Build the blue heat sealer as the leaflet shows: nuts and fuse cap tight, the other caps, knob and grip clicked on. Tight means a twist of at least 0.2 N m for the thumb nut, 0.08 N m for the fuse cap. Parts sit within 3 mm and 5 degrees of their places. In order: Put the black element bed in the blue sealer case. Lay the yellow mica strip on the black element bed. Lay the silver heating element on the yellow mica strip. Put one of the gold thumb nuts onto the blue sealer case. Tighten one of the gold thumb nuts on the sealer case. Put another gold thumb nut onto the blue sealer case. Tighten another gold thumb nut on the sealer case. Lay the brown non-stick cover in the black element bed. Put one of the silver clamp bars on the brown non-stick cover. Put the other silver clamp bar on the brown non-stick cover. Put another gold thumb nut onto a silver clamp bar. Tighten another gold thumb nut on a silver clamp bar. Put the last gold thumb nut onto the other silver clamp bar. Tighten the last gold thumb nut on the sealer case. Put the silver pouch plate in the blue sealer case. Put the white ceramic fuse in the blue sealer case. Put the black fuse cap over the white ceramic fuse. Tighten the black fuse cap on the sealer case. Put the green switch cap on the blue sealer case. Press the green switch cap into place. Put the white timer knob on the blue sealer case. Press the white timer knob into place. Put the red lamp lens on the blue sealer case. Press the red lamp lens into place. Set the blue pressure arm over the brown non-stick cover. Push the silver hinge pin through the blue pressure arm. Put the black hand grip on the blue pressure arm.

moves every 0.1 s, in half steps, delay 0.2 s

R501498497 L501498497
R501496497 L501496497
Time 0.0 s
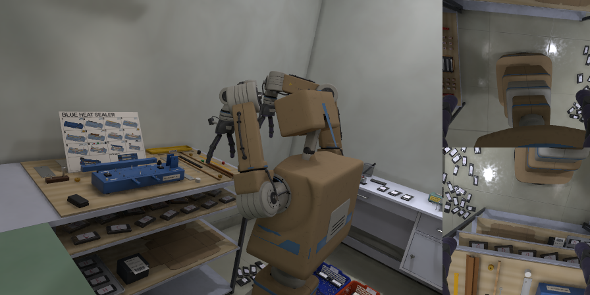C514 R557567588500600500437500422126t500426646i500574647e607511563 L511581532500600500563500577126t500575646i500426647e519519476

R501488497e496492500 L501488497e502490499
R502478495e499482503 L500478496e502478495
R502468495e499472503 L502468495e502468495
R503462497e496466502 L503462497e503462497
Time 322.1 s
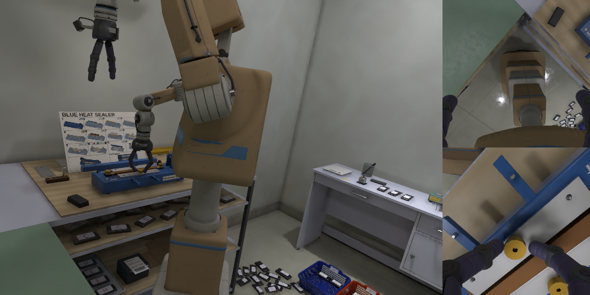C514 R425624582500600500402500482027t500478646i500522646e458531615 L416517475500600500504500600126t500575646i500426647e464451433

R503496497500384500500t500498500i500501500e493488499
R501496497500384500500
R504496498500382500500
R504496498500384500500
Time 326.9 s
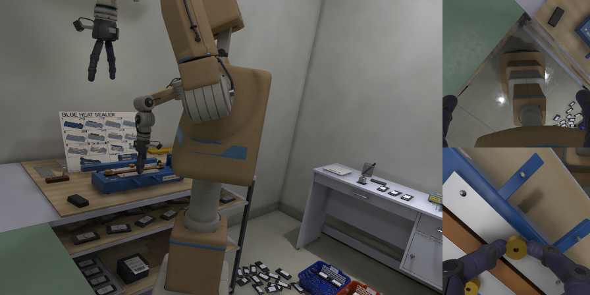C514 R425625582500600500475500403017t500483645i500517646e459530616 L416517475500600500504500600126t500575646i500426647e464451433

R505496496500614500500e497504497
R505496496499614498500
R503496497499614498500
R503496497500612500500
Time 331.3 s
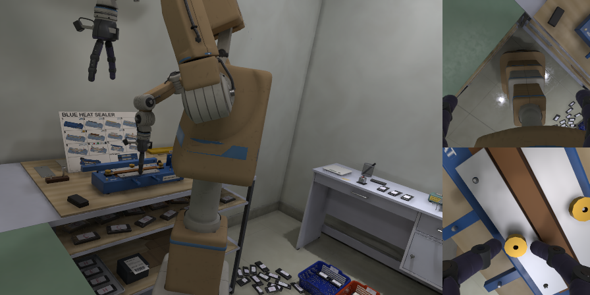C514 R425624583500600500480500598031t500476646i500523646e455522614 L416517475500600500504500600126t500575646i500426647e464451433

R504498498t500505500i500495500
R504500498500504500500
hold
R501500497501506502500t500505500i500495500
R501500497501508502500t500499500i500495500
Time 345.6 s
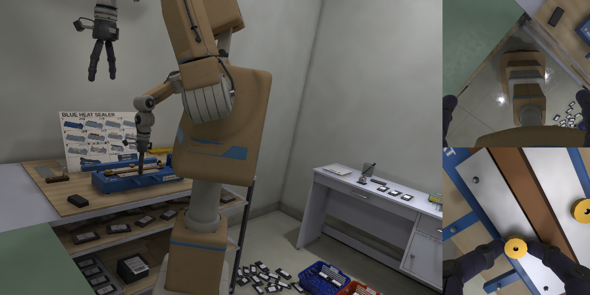C514 R425625583500600500483500599021t500481646i500518647e454522614 L416517475500600500504500600126t500575646i500426647e464451434

R504498498500592500500t500519492i500472486
R504498498500610500500t500526487i500463478
R502496499500614500500i500465479
R502496499500616500500t500526487i500464479
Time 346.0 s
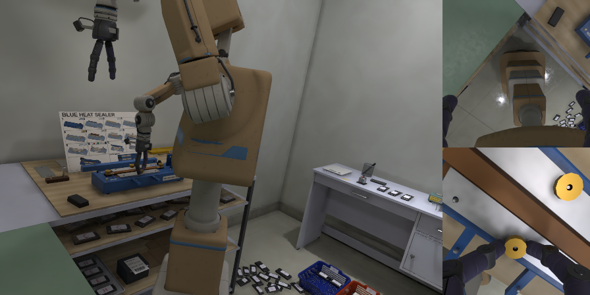C514 R425625583500600500538500592017t500482645i500516646e455524615 L416517475500600500504500600126t500575646i500426647e464451434

R502496499500616500500e500502500
R504496498502612499500
R504496498502614499500
R504496500500612500500
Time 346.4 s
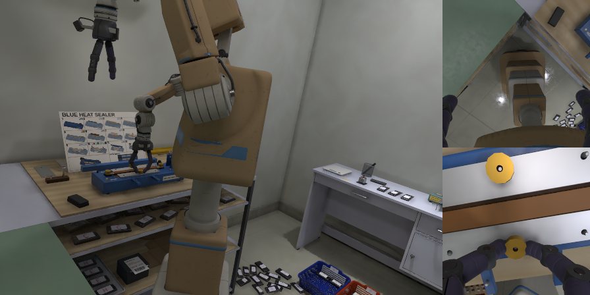C514 R425625582500600500595500532017t500482645i500516646e456525615 L416517475500600500504500600126t500575646i500426647e464451434

R504496500500616500500
R504496500502616499500
R504496500502614499500
R504496500502614499500
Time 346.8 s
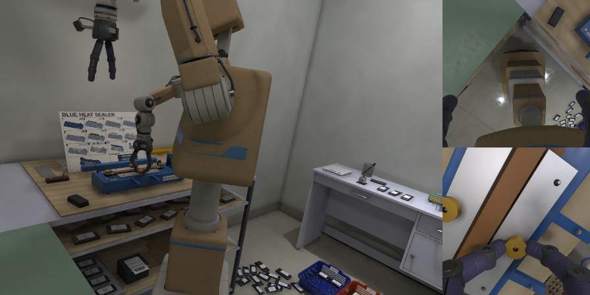C514 R425625582500600500588500452017t500482645i500516646e457528615 L416517475500600500504500600126t500575646i500426647e465451434

R504496500500614500500e499504498
R504496500500612500500
R506496499500614500500
R505496498500614500500
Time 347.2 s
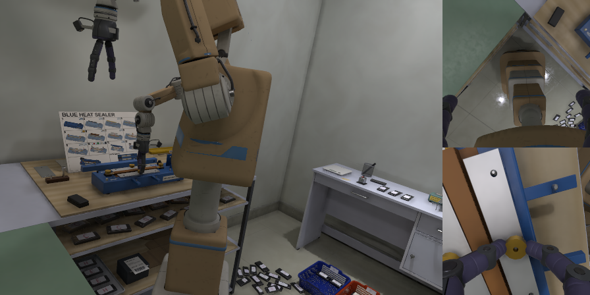C514 R425625582500600500523500403017t500483645i500516646e458529616 L416517475500600500504500600126t500575646i500426647e465451434

R505496498500608500500
R505496498500568500500
hold
R505496498499504498500
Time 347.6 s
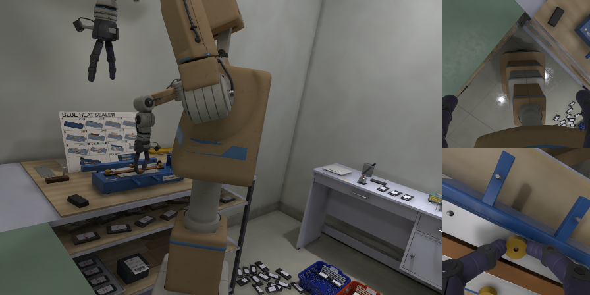C514 R425625582499600500455500411017t500483645i500516646e459531616 L416517475500600500504500600126t500575646i500426647e465451433

hold
hold
R505496498502520499500
R505496498502542499500
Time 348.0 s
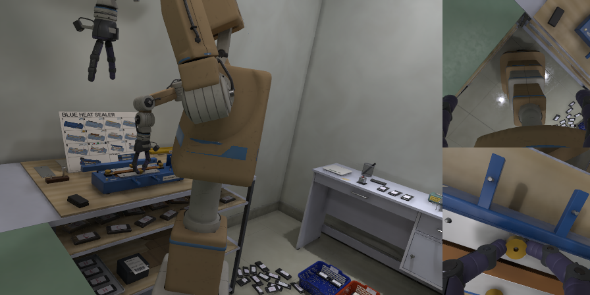C514 R425625582500600500453500412017t500483645i500516646e459531616 L416517475500600500504500600126t500575646i500426647e465451433

R504496498500552500500
R504496498500550500500e497498499
R503496497500532500500
hold
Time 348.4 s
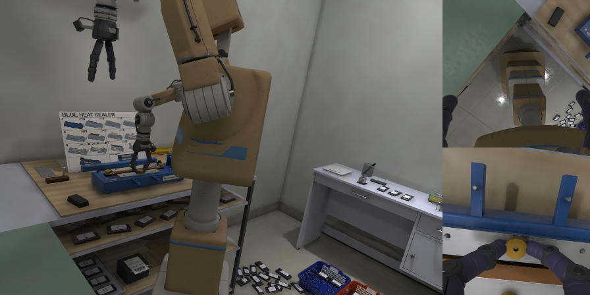C514 R425625582500600500427500432017t500483645i500516646e459532616 L416517475500600500504500600126t500575646i500426647e465451433

hold
R503496497500522500500
R503496497500544500500
R503496497500552500500
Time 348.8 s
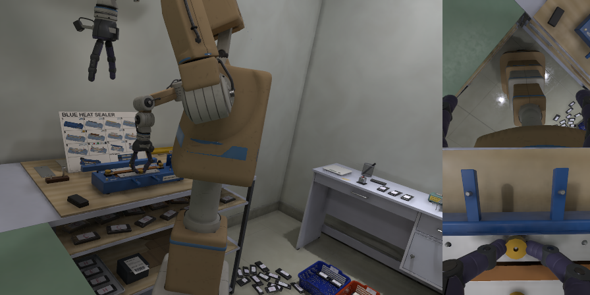C514 R425625582500600500420500440017t500483645i500516646e459532616 L416517475500600500504500600126t500575646i500426647e465451434

R503496497500550500500
R503496497500534500500
hold
hold
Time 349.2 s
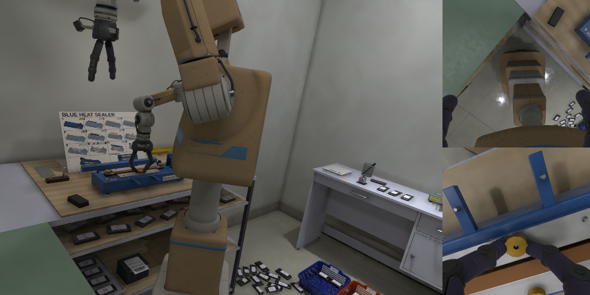C514 R425625583500600500405500468016t500483645i500516646e459532616 L416517475500600500504500600126t500575646i500426647e464451433

R504494489500496500500t500519491i500472486
R501494488500488500500t500506498i500490497
R501494488499462498500t500499500i500501500
R501492488499438498500t500497500i500503500
